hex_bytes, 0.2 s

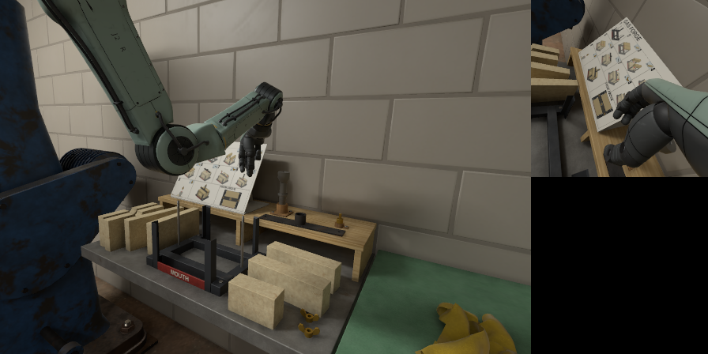R -56 135 906, -3 100 2, -26 -3 96, 48, tips 20 21 149, 31 89 150, 8 89 150, -13 48 80. Base. Camera 1222, 1 17 98, 100 -4 0

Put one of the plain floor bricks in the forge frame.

9C38F09487EA81366DA798008148007FF7E18008007DB800800800800800800800
